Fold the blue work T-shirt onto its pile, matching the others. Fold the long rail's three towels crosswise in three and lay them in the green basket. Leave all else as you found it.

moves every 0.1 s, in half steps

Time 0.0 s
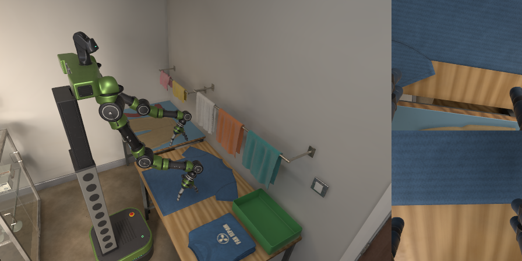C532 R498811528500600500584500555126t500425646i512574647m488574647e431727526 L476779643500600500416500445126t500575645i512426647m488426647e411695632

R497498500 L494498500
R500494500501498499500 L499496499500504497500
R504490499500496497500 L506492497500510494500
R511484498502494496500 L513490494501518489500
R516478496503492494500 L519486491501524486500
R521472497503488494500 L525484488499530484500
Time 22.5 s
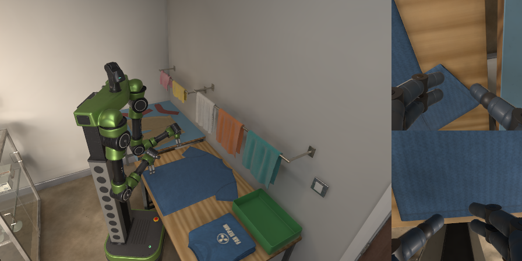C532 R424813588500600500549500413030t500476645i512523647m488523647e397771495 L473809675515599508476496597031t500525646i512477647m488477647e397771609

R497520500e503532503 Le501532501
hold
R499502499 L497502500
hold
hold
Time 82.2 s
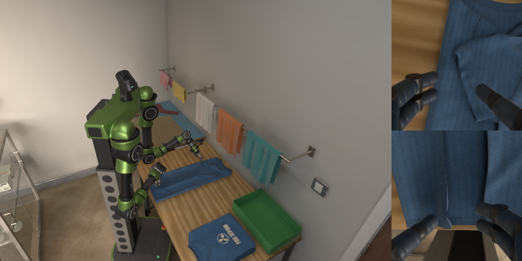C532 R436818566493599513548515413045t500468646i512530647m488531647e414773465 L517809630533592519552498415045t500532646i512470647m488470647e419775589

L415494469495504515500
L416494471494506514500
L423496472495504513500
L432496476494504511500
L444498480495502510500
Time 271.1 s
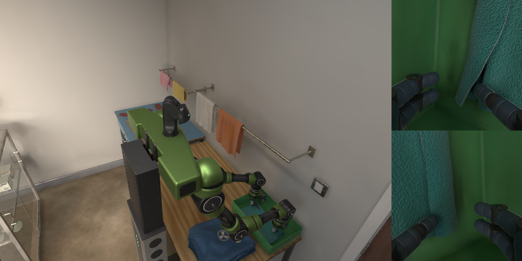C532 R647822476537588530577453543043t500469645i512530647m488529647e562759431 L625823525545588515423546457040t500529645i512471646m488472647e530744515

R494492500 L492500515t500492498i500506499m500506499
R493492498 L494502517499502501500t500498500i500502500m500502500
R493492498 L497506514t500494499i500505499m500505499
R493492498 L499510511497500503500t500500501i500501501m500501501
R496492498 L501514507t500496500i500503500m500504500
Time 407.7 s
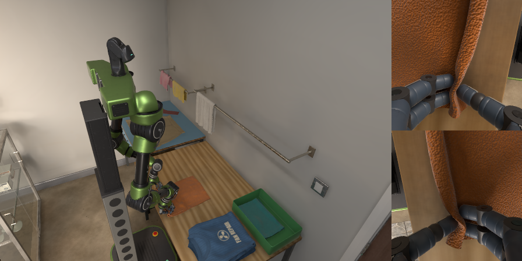C532 R466831508514597517586479547000t500494639i512510642m488510642e441725442 L440831554523597503415521453000t500507639i512489643m488489643e372725569

R504500502511500482500t500518491i500483493m500482493 L503500503511500482500t500482490i500517493
R503500503512500478500 L504500502512500478500m500517493
R501500501514500477500t500518490i500483492m500482492 L501500501514500477500t500482490i500517493m500517493
R503500500515500472500t500519489i500482492m500481491 L503500503517500471500t500481489i500518492m500518492
R503500500518500470500t500520489 L501500501517500468500t500480489m500519492
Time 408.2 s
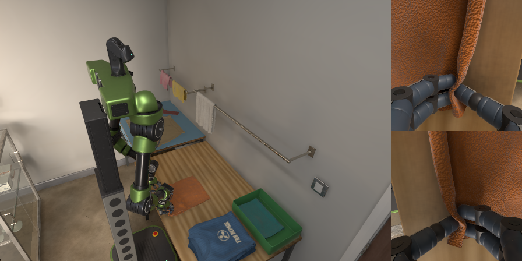C532 R467831508529592525581462544000t500494639i512509643m488509643e444723435 L441831555538592512419539455000t500506639i512491643m488491643e367723575

R501500501514500477500i500481491 L503500500i500519491m500519491
Rm500480491 L501500499505502487500
R501500501i500481491m500480491 L503500500
L501502501501500499500
Rt500521488i500480491m500479490 Lt500480488m500520490
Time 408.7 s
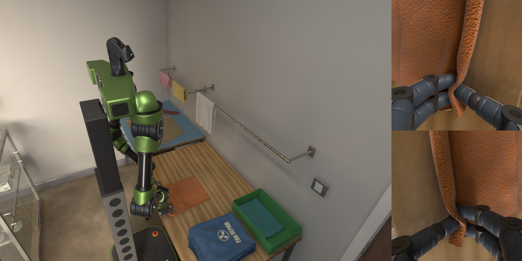C532 R467831508539587531577451542000t500494640i512509644m488509644e449722431 L442831555547587516424549458000t500505640i512491644m488491644e366722580

Ri500480490
Rt500521487m500479489 L500500500
Rt500522487i500479489
hold
hold
Rm500478489
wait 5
R504490502501498499500 L503492503500500497500
R510480505503498497500 L508482506502500496500
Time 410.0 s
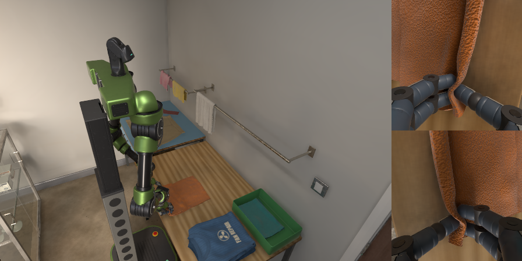C532 R467831509539587531576451542000t500495640i512509644m488509645e449722431 L442831555547587516424550458000t500505640i512491644m488491644e366722581

R512468508505498493500 L512472508502500493500
R517462509505500493500 L514464509502502493500
R519456509506500492500 L518458511503502492500
R522452512506500492500 L521454514503500492500
R525448515508498490500 L525450515505500490500
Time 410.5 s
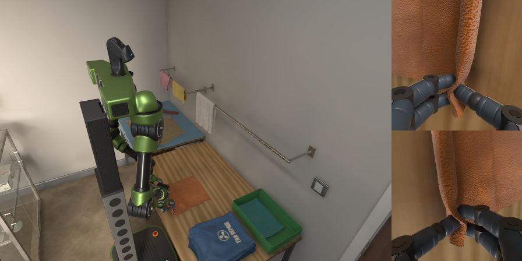C532 R471823511542584534574446541000t500495640i512509644m488509645e446720427 L446823557552584517426554459000t500505640i512491644m488491644e362720580

R529444517506498489500 L528448515506500489500i500520490
R533440519508498488500 L532442517506500489500
R539436522508500488500 L537438520506500486500
R544432525508500488500 L541434525506500486500
R548430526509500486500 L545432529508500488500
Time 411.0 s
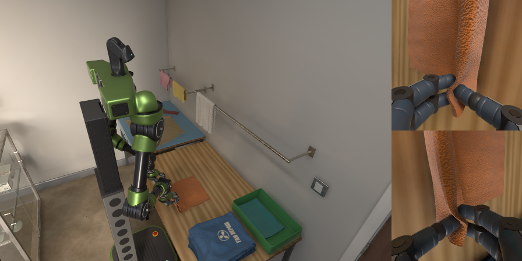C532 R478810515548578539569438538000t500495640i512509644m488509645e442718425 L453811561559578520431562462000t500505640i512491644m488491644e358718578

R552430531508500485500 L551432529509500486500
R555430531508500485500 L555430531509500486500
R557432532508500485500 L557432532508500485500t500480488
R558432531508500485500 L558432534509500486500
R559432533509500486500 L559432533509500486500
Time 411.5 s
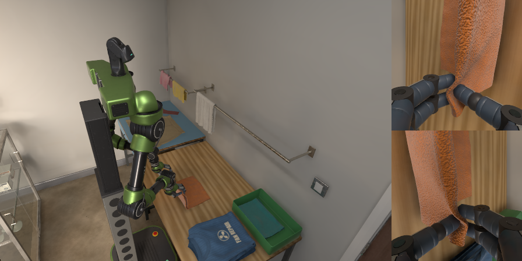C532 R490795521556571544562429535000t500495640i512509644m488509645e436718428 L464796568566571524438570465000t500505639i512491644m488491644e357719572

R561432531508500488500 L559430533509500486500
R559432530506500486500 L559430530508500485500
R558430528508500485500 L558430528508500485500t500480488
R560430527508502485500 L560430527509500486500
R560430524508502485500 L558430525509500486500
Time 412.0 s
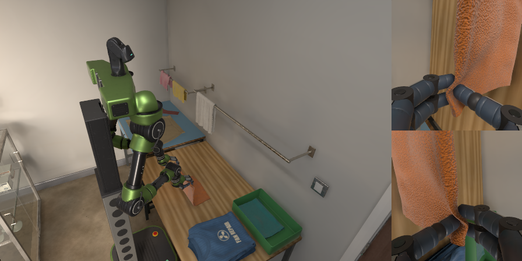C532 R503780528562562547555422531000t500495640i512509644m488509645e433720434 L477781574573562528445578470000t500505639i512491644m488491644e361721567

R561430523508502485500 L561430523508500485500
R560430521508500485500 L560430521508498485500
R563430519508500485500 L563430519508498485500
R563430516508500485500m500478488 L561430517509500486500
R564430514508500485500i500478489 L563430516509500486500
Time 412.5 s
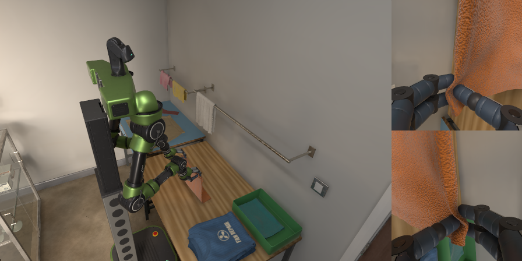C532 R516765532569553550546415526000t500495640i512509644m488509645e433723441 L491766578579552531454585474000t500504639i512490644m488491644e368724566

R563430513508500485500 L563430516509500486500
R565428512508500485500 L565430512508500485500
R563428510509500483500 L565428509508500485500
R562428506509500483500 L564430504508500485500
R564430502511502485500 L561430501508500485500
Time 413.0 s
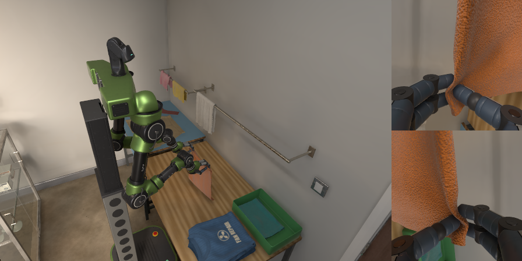C532 R530750534574542553536409521000t500495640i512509645m488509645e434726449 L505751581584542534463591479000t500504639i512490644m488491644e379727566

R564430496509502486500 L562430497509500483500
R564430493508500485500 L564430493509500483500
R564432487508500485500 L564432487509500483500
R564434485509500483500 L564434485509500486500
R562438482508500485500 L562438482508500488500
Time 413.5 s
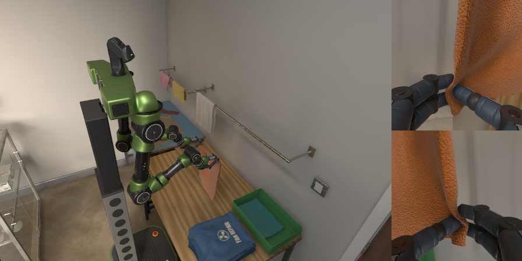C532 R544736533578530555527405515000t500495640i512509645m488509645e438728458 L519737579588530537474595485000t500504639i512490644m488491644e392729566

R558442480508500485500 L559442479508500488500
R554448476508502488500 L553448478508500488500
R549452477506502489500 L549452477506500489500
R544456477506502489500 L542456478506500489500
R541460479505500490500 L539460478505500490500
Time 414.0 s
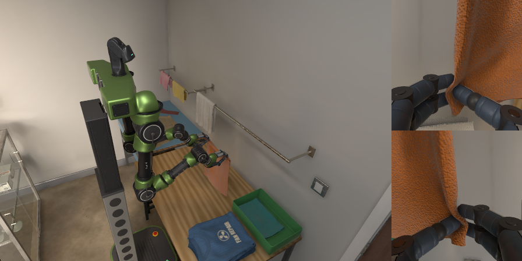C532 R556725528580520556518402510000t500495640i512509645m488509645e443729463 L530726575590521538481598490000t500504639i512490644m488491644e404730565

R536464480505500490500 L536464480505500490500
R533468480505500493500 L532468482503500492500
R528472483505500493500 L528472483505502493500
R523476484503500494500 L523476484503502494500
R515484489 L515482489
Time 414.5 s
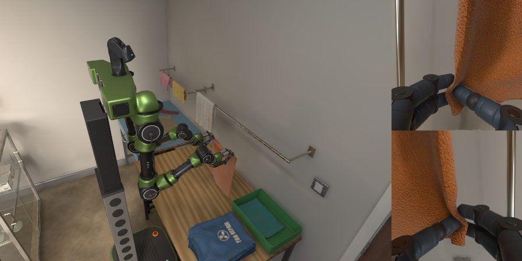C532 R564718524581514557513401507000t500495640i512509645m488509645e448730466 L538719571591515538487599493000t500504639i512490644m488491644e412729564

hold
hold
hold
hold
hold
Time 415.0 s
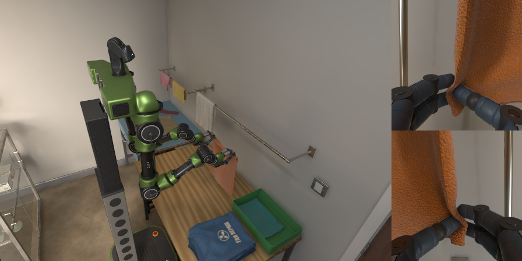C532 R565717524581514557512401507000t500495640i512509645m488509645e449730467 L539718570591514538488599493000t500504639i512490644m488491644e413729564

R496498501
R494496500 L496498501
hold
R494498500
L494498500
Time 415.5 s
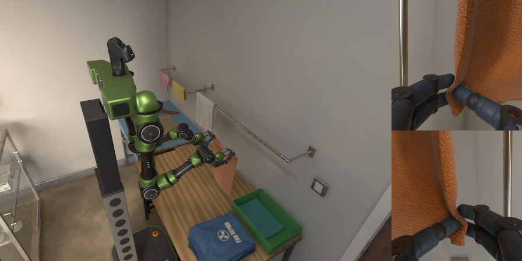C532 R564717524581514557512401507000t500495640i512509645m488509645e448730467 L539718570591514538488599493000t500504639i512490644m488491644e413729564

hold
hold
hold
hold
hold
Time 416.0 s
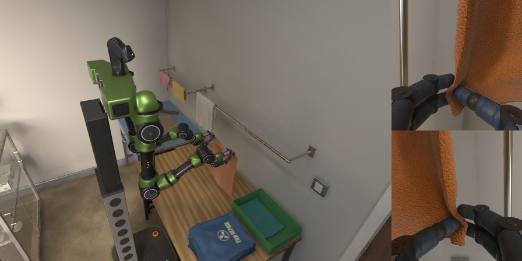C532 R564717524581514557512401507000t500495640i512509645m488509645e448730467 L538718570591514538488599493000t500504639i512490644m488491644e412729564

hold
hold
hold
hold
hold
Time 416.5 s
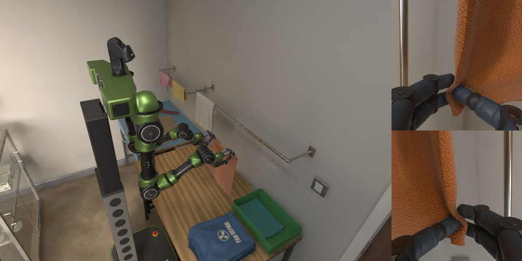C532 R564717524581514557512401507000t500495640i512509645m488509645e448730467 L538718570591514538488599493000t500504639i512490644m488491644e412729564

hold
hold
B501496500
B504488500
B508477500
B512467500
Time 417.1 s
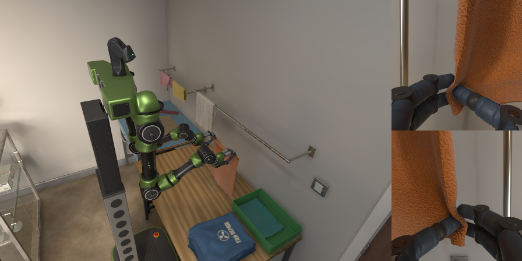C532 R567716522581514557512401507000t500495640i512509645m488509645e452730463 L541718568592514538488599493000t500504639i512490644m488491644e416729560

B515459500
B517452500
B519446500
B520442500
B521441499
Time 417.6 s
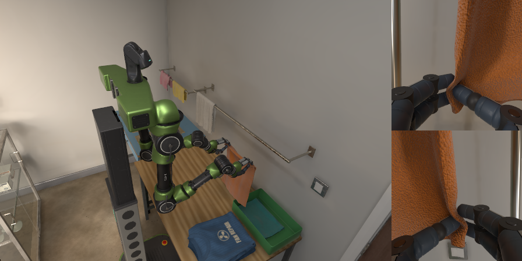C532 R590717501581514557512401507000t500495640i512509645m488509645e474730444 L564718548591514538488599493000t500504639i512490644m488491644e438729541

B521441499
B520442500
B519445500
B517450500
R494496503 L494498503 B515457500
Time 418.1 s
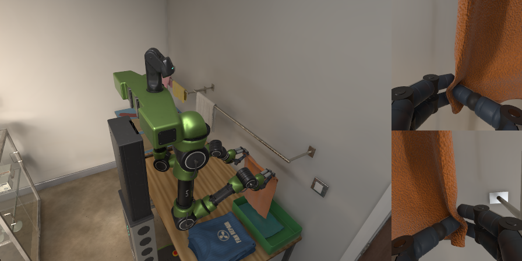C532 R615717479581514557512401507000t500495640i512509645m488509645e498730422 L589718525592514538487599493000t500504639i512490644m488491644e462729519

B512466500
B509475499
B506485499
hold
hold
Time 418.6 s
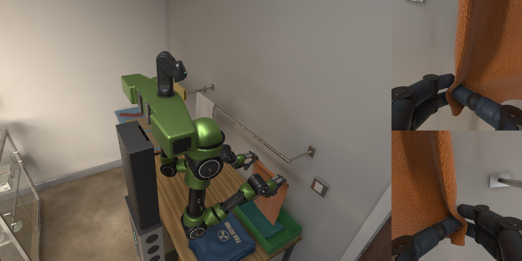C532 R624717470581514557512401507000t500495640i512509645m488509645e507730414 L598718517592514538487599493000t500504639i512490644m488491644e471729511

hold
hold
hold
hold
hold
